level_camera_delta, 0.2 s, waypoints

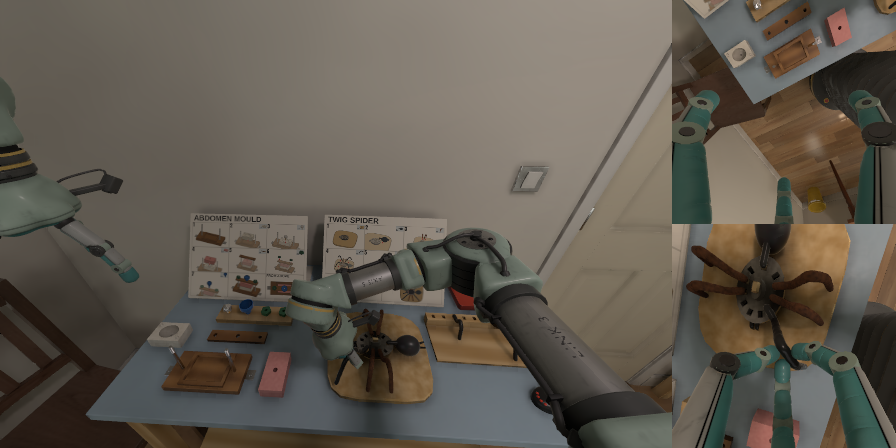R 27 528 309, 29 94 17, -31 26 -92, 11, tips 0 -14 146, 16 9 146, -8 3 146. L -394 234 256, 0 100 0, 100 0 -1, 142, tips 0 82 147, 71 -41 147, -71 -41 147. Base. Camera 630, 0 50 87, 100 0 0

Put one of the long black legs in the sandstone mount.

R500504500500500500489t500501500i496498498m503500500 L500500500500500500500
